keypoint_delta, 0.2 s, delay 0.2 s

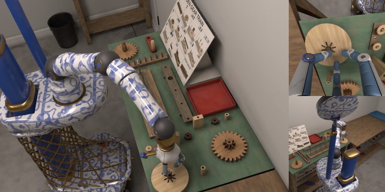R -56 1191 659, 0 100 -1, 34 1 94, 30, tips 0 -23 146, 20 11 146, -20 11 146. Base. Camera 2092, -10 75 65, 99 13 0

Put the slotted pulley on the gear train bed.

R496499476499500497502500505t500500500i501500500m499500500
